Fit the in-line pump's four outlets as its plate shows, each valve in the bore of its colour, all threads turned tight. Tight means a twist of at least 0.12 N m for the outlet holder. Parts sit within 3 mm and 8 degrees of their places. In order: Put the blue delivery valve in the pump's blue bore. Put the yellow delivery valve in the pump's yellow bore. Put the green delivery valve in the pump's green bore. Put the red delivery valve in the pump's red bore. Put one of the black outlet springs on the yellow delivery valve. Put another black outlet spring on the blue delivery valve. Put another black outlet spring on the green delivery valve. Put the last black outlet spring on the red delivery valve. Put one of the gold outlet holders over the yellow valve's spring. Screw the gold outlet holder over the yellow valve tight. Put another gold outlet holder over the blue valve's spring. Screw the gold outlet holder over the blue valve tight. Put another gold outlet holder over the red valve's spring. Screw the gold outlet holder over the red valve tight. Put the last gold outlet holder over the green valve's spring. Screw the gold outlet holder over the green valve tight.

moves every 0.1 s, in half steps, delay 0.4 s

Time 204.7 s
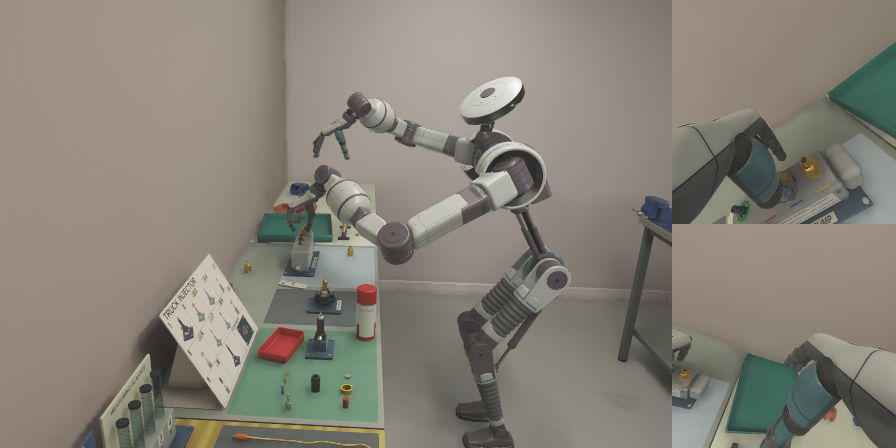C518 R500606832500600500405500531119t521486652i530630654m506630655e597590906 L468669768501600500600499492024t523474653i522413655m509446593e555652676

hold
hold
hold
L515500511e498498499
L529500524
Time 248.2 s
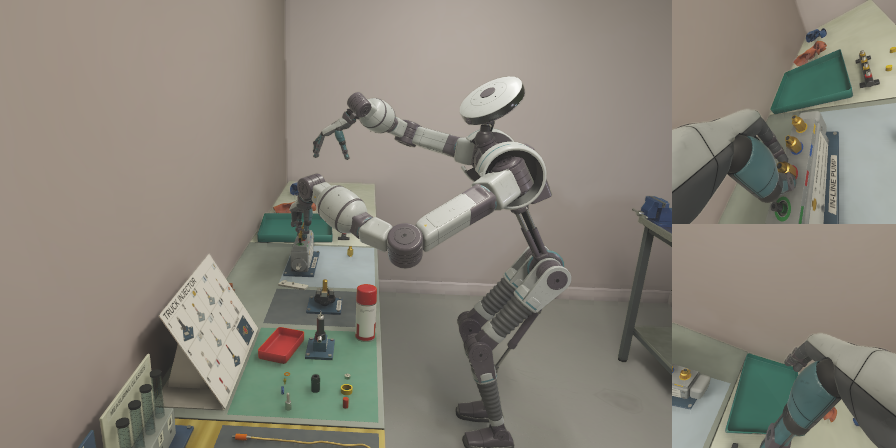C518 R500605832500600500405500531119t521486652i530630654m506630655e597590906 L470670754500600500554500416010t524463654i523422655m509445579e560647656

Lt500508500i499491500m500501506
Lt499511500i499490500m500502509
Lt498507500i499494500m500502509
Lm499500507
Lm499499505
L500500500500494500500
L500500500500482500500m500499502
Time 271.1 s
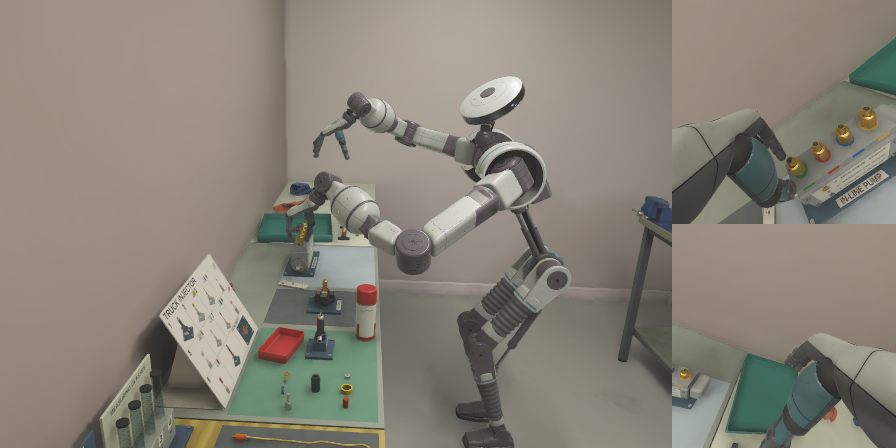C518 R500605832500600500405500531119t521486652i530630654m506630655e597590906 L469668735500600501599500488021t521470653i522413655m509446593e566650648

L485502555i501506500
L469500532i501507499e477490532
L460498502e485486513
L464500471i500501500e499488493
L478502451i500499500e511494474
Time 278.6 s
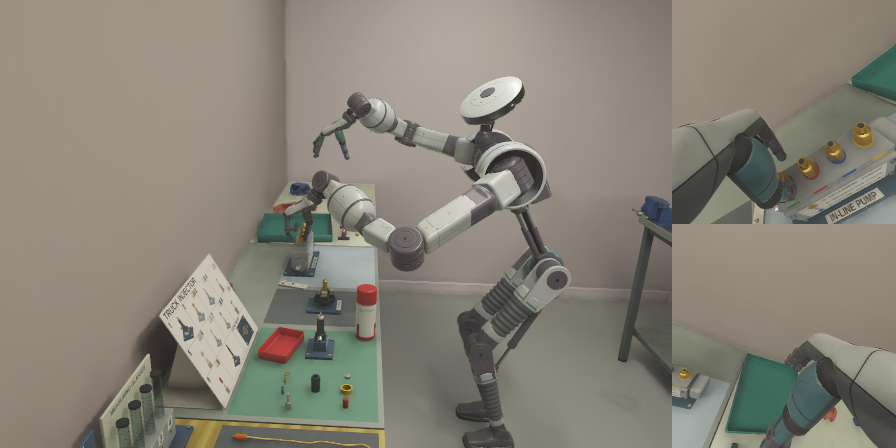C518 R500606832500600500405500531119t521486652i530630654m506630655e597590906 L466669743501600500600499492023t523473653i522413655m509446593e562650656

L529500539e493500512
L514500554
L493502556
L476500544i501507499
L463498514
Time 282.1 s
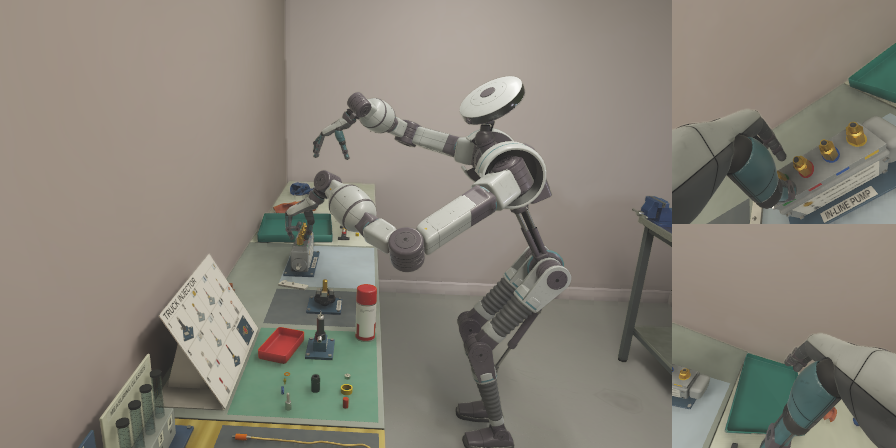C518 R500605832500600500405500531119t521486652i530630654m506630655e597590906 L467669745500600500600500492022t521471653i522413655m509446593e562651657

L538500512t500499500
L529498539
L514500554
L493502556
L476502544i501507499
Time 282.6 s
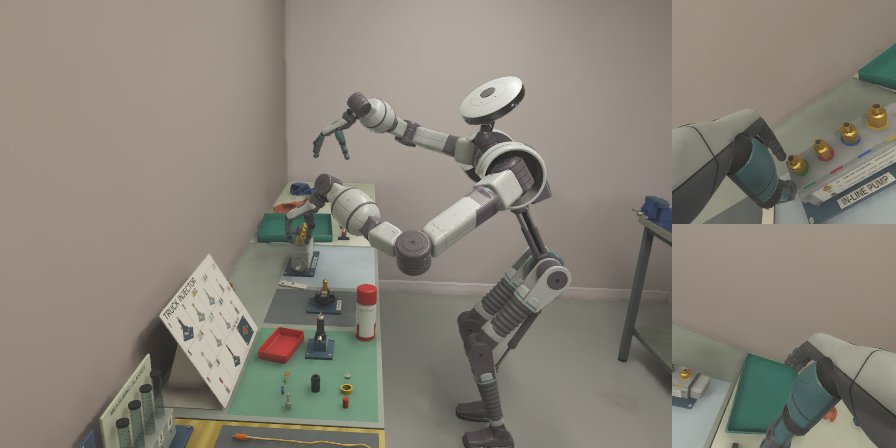C518 R500606832500600500405500531119t521486652i530630654m506630655e597590906 L470670735500600501600500492021t521471653i522413655m509446593e566650648

L463498514
L460498487i500501500
L471502461e504488482
L488502447i500499500
L509500445
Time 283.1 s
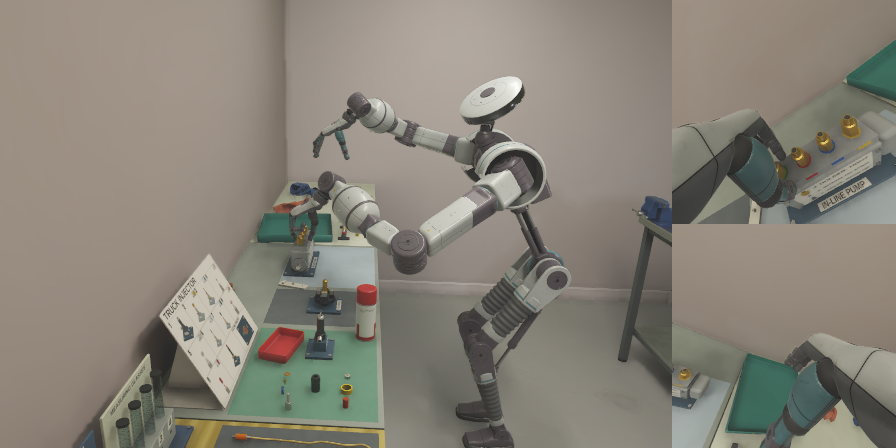C518 R500606832500600500405500531119t521486652i530630654m506630655e597590906 L471670746500600500600500492022t521471653i522413655m509446593e563652655

L523502453t496494499
L535500485
L540500513t500499500
L530500541
L514502554
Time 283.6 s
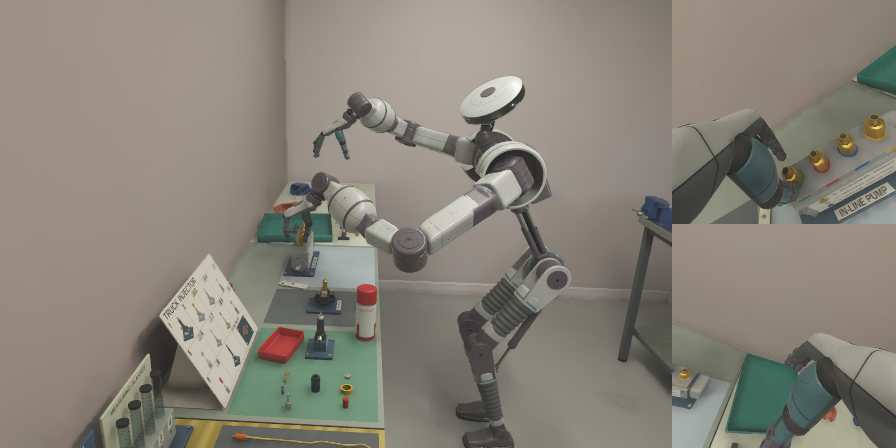C518 R500605832500600500405500531119t521486652i530630654m506630655e597590906 L466669737500600500600500492024t522473654i522413655m509446593e564650651

L493502556
L477502547i501508500e473492541
L462498516i500504500
L460496487i500501500
L472500459
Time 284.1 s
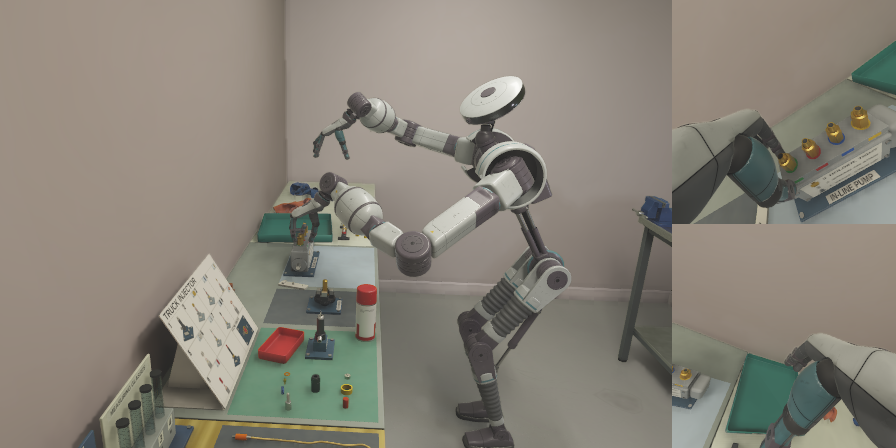C518 R500605832500600500405500531119t521486652i530630654m506630655e597590906 L473669740499600500600501493024t521471653i521406655m509446593e566652651

L488500447
L509502445t498498499
L521500452t495495499
L520502474t497496499
Lt499499500
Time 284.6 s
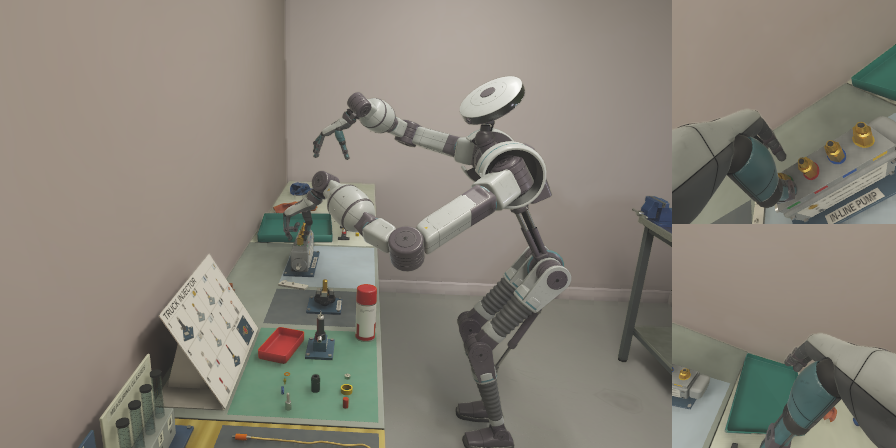C518 R500606832500600500405500531119t521486652i530630654m506630655e597590906 L466669743500600500600500492023t523473654i522413655m509446593e562650656

L502500501
hold
hold
L499500506500488500500
L500500515500476500500
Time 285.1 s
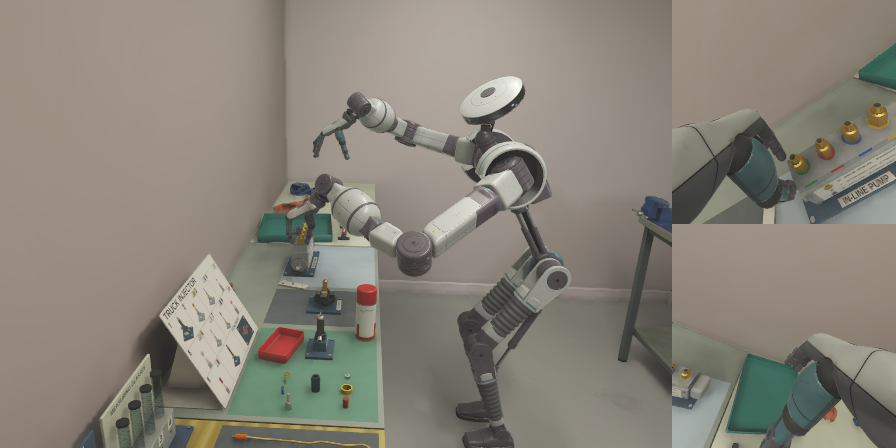C518 R500605832500600500405500531119t521486652i530630654m506630655e597590906 L469670734500600501600500492021t521471653i522413655m509446593e566651648

L501502522498470499500e481502533
L503502523498470499500
L501500522497470501500
L502500520499474502500
L502500512500482500500
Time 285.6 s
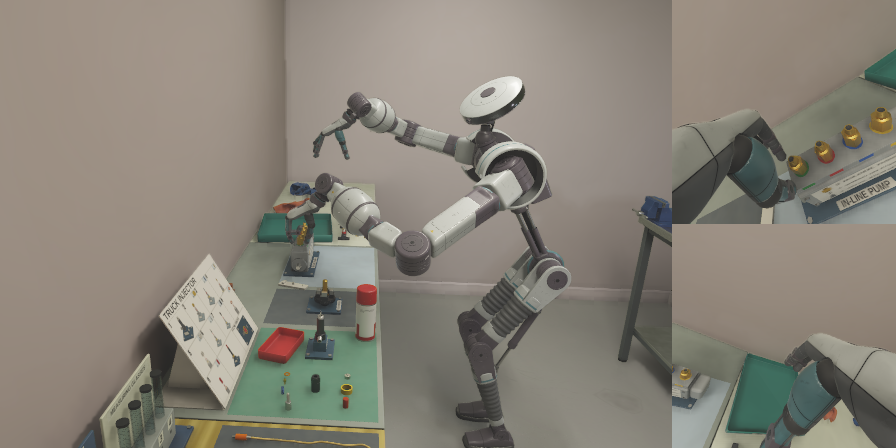C518 R500605832500600501405500531119t521486652i530630654m506630655e597590906 L469670735500600501600500500021t521471653i522413655m509446593e565651650

hold
hold
L500500500
hold
Lt501496500i501504500
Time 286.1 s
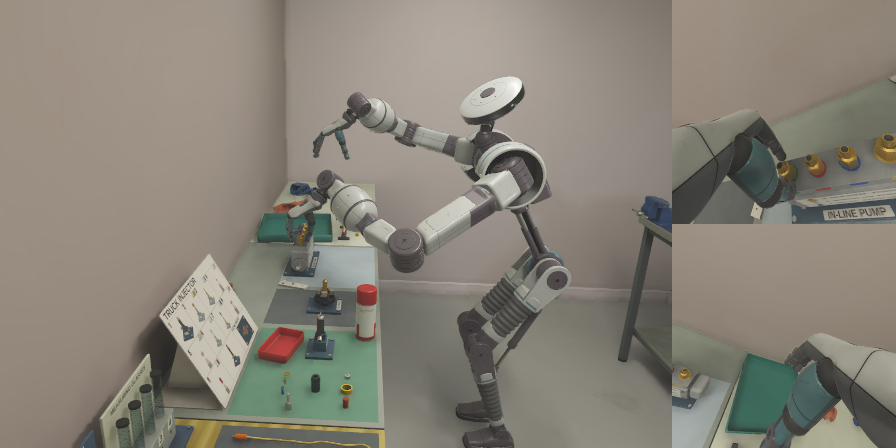C518 R500605832500600500405500531119t521486652i530630654m506630655e597590906 L469670741500600501597500523021t521471653i522413655m509446593e561652659

Lt501495500i501506500
Lt500495500i500506500
Lt500496500i500506500
Lt500496500i501506500
Lt500496500i501506500
Lt500496500i500501500
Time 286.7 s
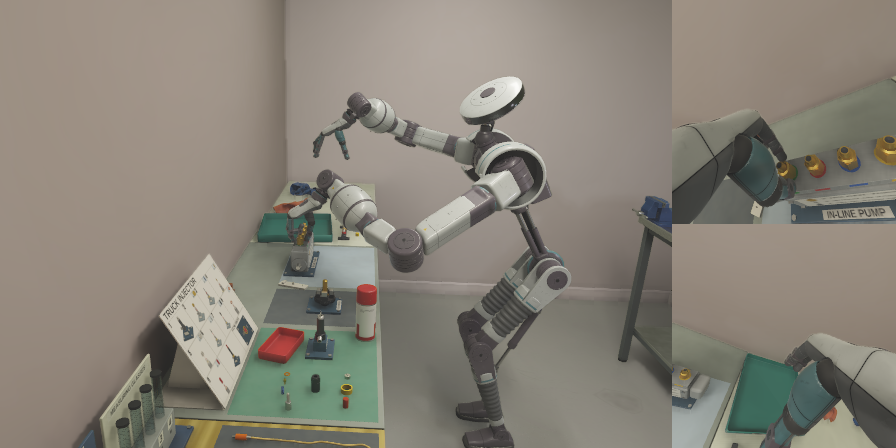C518 R500605832500600500405500531119t521486652i530630654m506630655e597590906 L469670740500600500597500524016t521467653i523417655m509446593e561652659

Lt501488497i502514496m500500498
Lt503475491i505527489m500501496
Lt504465485i507537483
L500500500500506500500m500500496
L499500502498516499500t503465486i506536484m500500496
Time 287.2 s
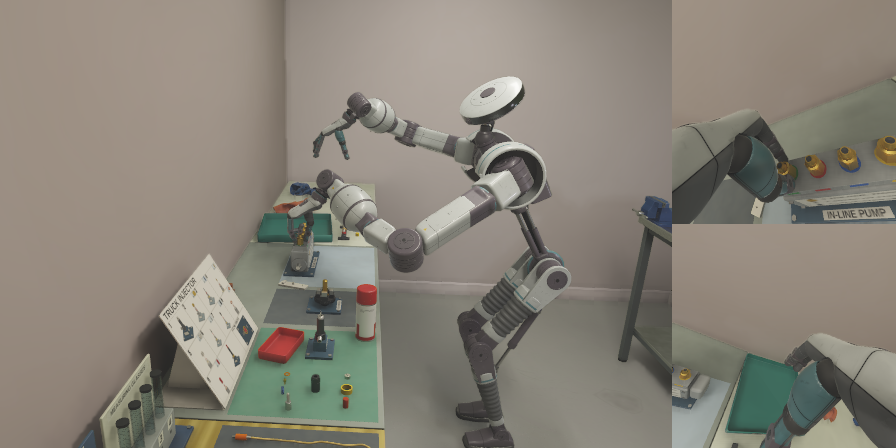C518 R500605832500600500405500531119t521486652i530630654m506630655e597590906 L469670740500600500597500524009t522463654i523422656m509446593e561652659

L500500500498524499500m500500496
L500500500500526500500m500500496
L500500500502526501500
L500500500502526501500m500500496
L500500500500526500500e507490479
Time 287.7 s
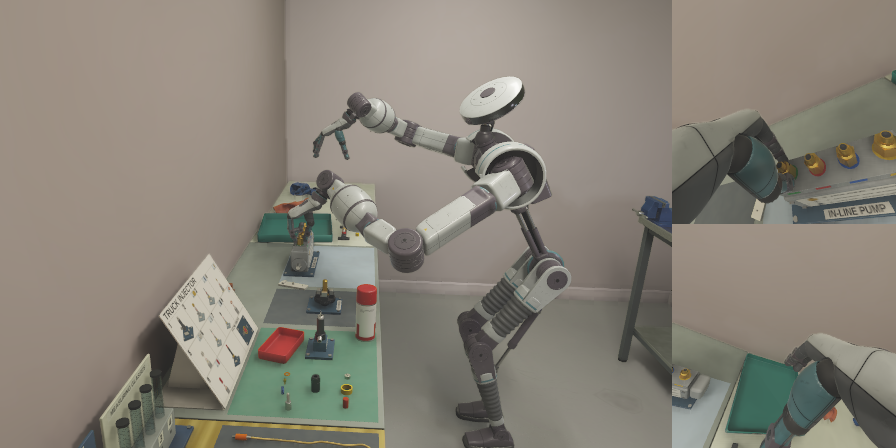C518 R500605832500600500405500531119t521486652i530630654m506630655e597590906 L469670740500600499598500517006t522461653i524424655m509446587e562652658

L500500500501524498500m500499497
L499500502501522498500
L501500503502516501500
L501500503502512501500i507537483m500499499
L501500503500510500500
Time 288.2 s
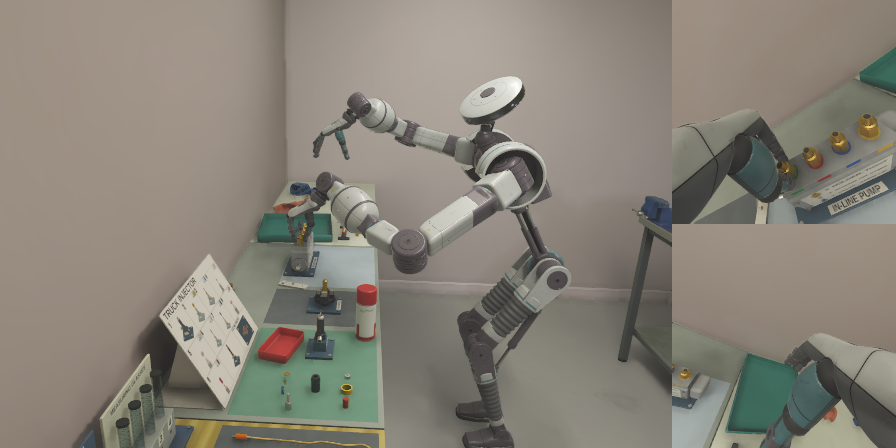C518 R500605832500600500405500531119t521486652i530630654m506630655e597590906 L469670740500600499600500495006t523461653i524424655m509446581e563651653

L499500502501510498500
L501500503500510500500
L501500503500510500500
L501500503500510500500
L501500503501510498500
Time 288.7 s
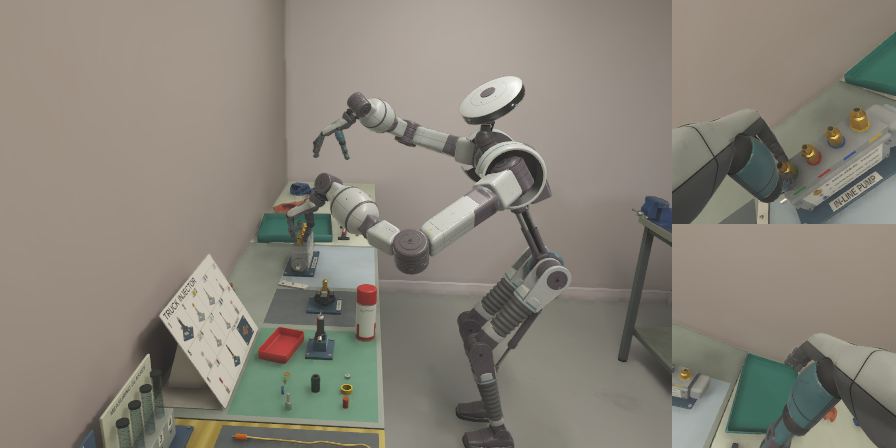C518 R500605832500600500405500531119t521486652i530630654m506630655e597590906 L469670740500600499599500484007t524461653i524423655m509444579e564650651

L501500503503510499500
L501500503500510500500
L501500503500510500500t499465485
L501500503500510500500
L501500503502510501500
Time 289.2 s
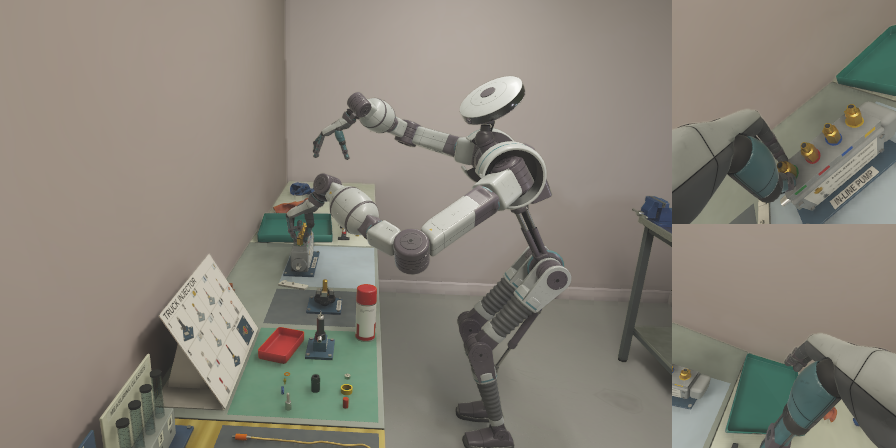C518 R500605832500600500405500531119t521486652i530630654m506630655e597590906 L469670740500600499597500477007t525461653i524423655m509444579e565650650

L501500503500510500500
L501500503501510498500
L500500504501510498500
L501500503500510500500
L501500503500512500500t497465486
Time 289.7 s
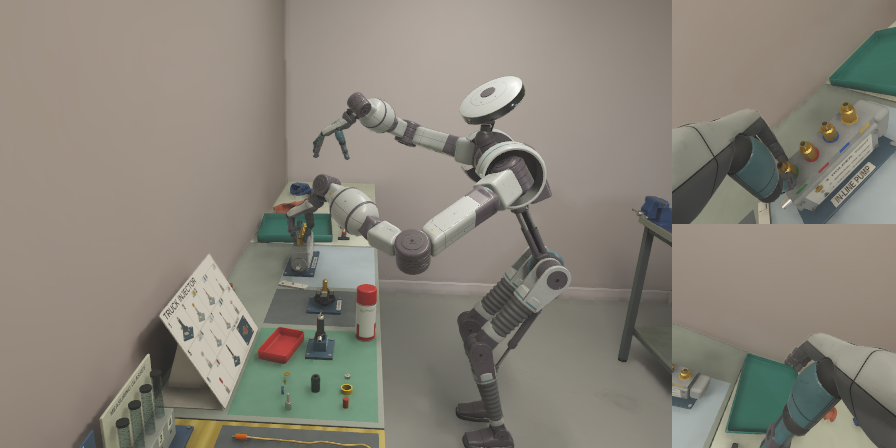C518 R500605832500600500405500531119t521486652i530630654m506630655e597590906 L469670740499600500595501470007t525461653i523423655m509444579e565649649

L501500503501512498500
L500500500500500500500
hold
hold
hold
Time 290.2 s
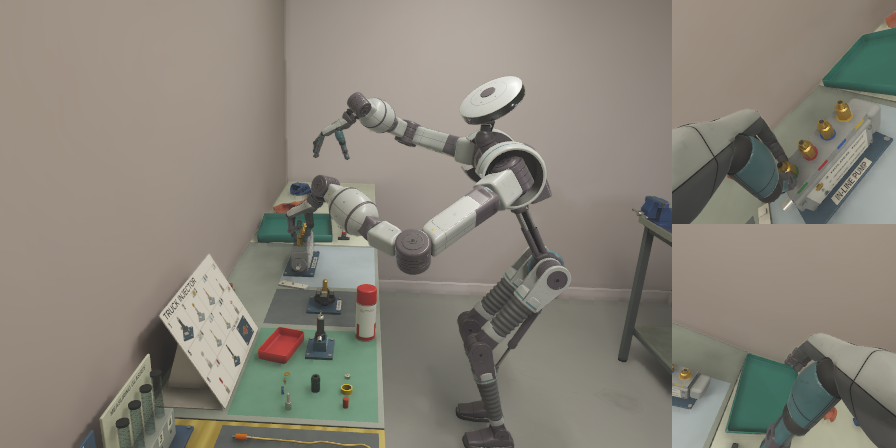C518 R500605832500600500405500531119t521486652i530630654m506630655e597590906 L469670740500600499593500463007t525461653i523423655m509444579e566649648

hold
hold
Lt498470489i506533486
Lt498487497i502514496
Lt500501500i499500500
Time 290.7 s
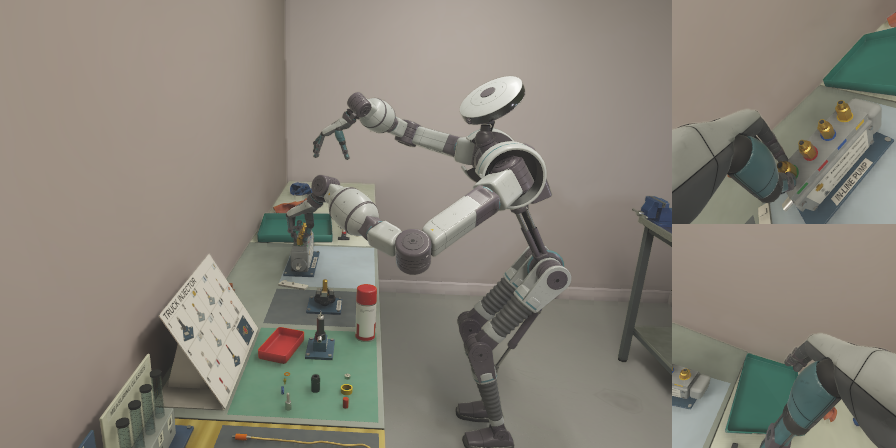C518 R500605832500600500405500531119t521486652i530630654m506630655e597590906 L469670740499600499594500465007t525461653i524423655m509444579e566649648

Li500499500
hold
L500500500500500500500t500500499i500500499
Lt500502500i500499500
Lt499505500i500495500m500500502
Lt497509500i499491499m500502505
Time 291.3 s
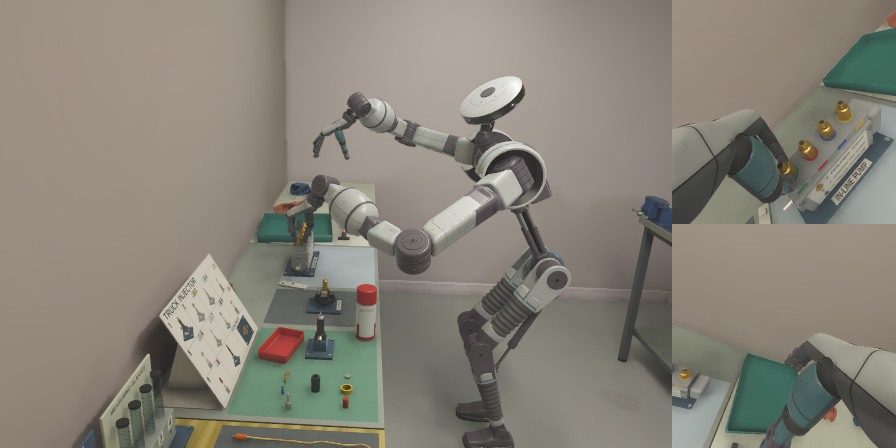C518 R500605832500600500405500531119t521486652i530630654m506630655e597590906 L469670740499600499593500465011t525463653i523421655m509444579e566649648

Lt497507500i499492499m500500507
Li499496500m500500507
Lm499500507
Lt499500500m499501506
L500486500
L500468500m500500502
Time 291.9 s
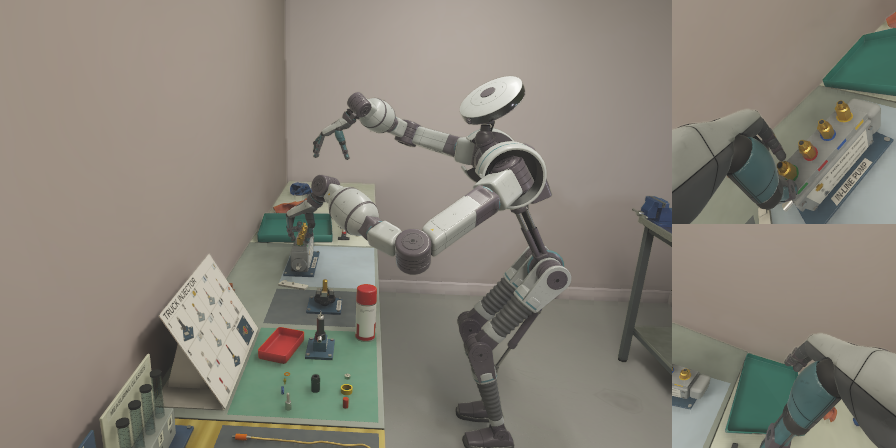C518 R500605832500600500405500531119t521486652i530630654m506630655e597590906 L469670740499600499594500465023t522472653i522412654m509445585e566649648

L502446501500498500500
L507434499
L521424496500494500500
L536422492500490500500
L546432490500488500500e496472483
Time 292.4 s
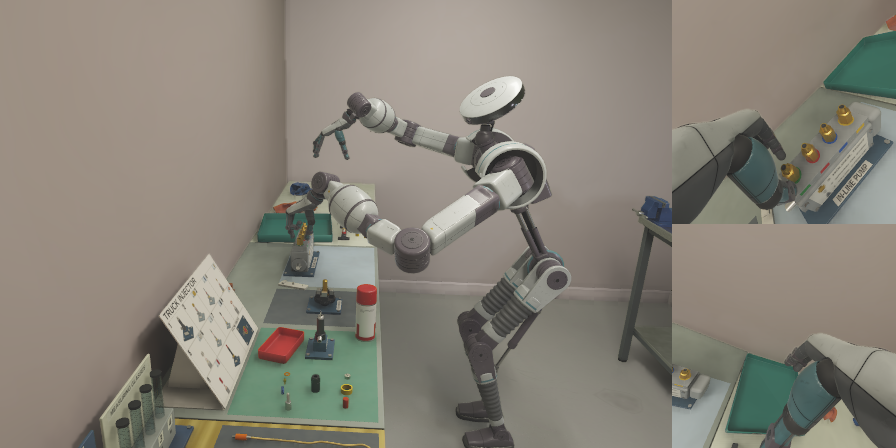C518 R500605832500600500405500531119t521486652i530630654m506630655e597590906 L469666740499600499594500465023t521472653i522411655m508446592e565648648

L544440489501488498500
L536456492501488498500
L527468494501490498500
L516484498499492497500
hold
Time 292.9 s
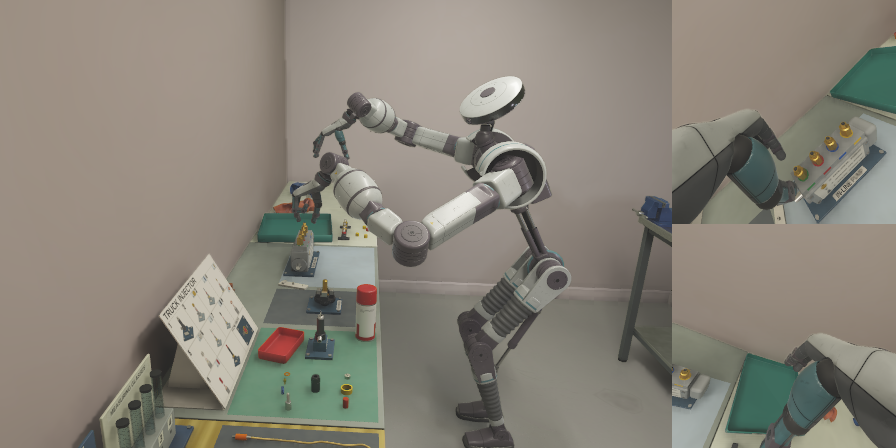C518 R500606832500600500405500531119t521486652i530630654m506630655e597590906 L477648738499600500596501472023t521472653i522411655m508446592e563642646

hold
L498500499500500500500
hold
hold
hold
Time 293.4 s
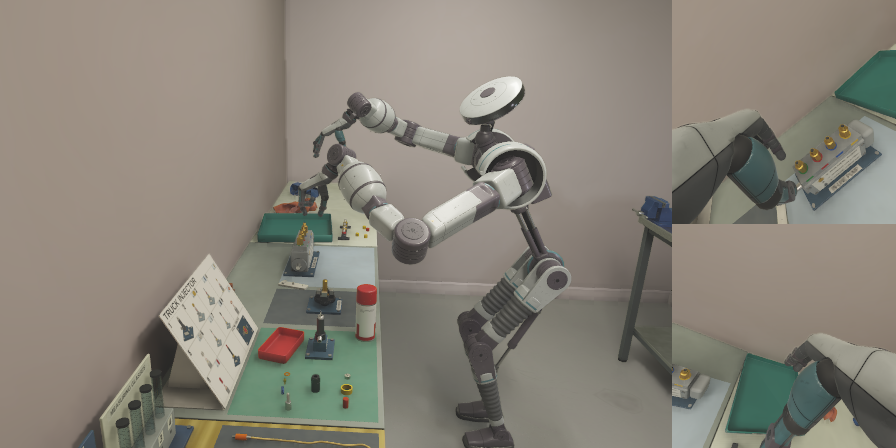C518 R500605832500600500405500531119t521486652i530630654m506630655e597590906 L482642738500600500598500478023t521472653i522411655m508446592e562639645

hold
hold
hold
hold
hold
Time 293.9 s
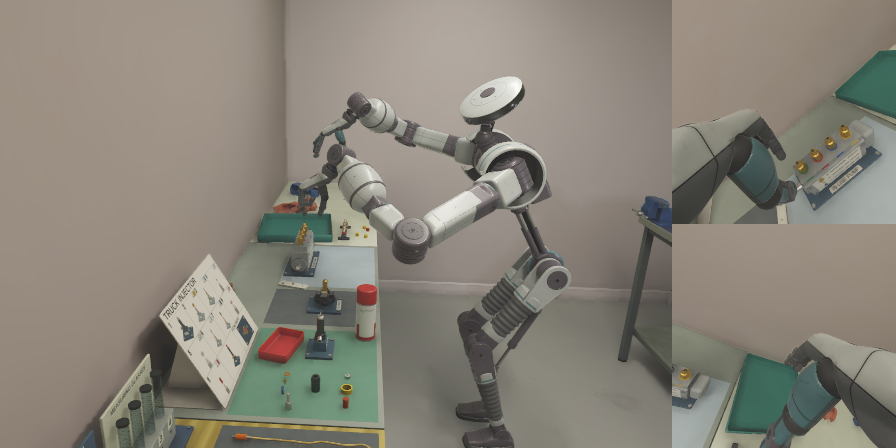C518 R500605832500600500405500531119t521486652i530630654m506630655e597590906 L481642738500600500598500478023t521472653i522411655m508446592e562639645

hold
hold
hold
hold
hold
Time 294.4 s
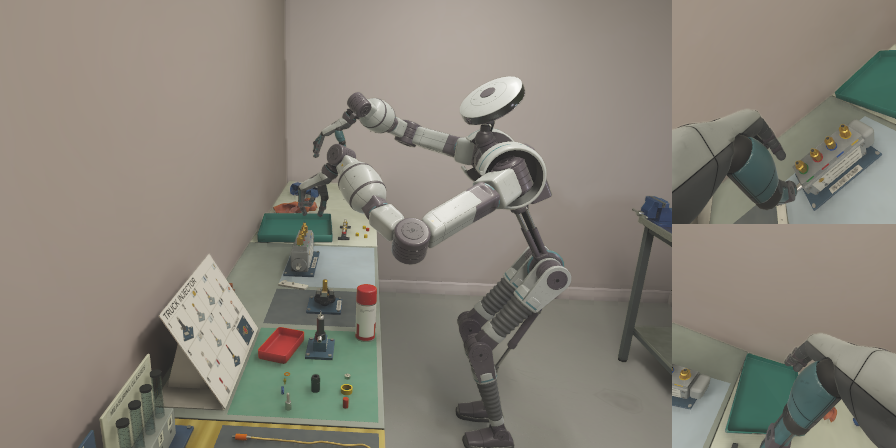C518 R500605832500600500405500531119t521486652i530630654m506630655e597590906 L481642738500600500598500478023t521472653i522411655m508446592e562639645

done
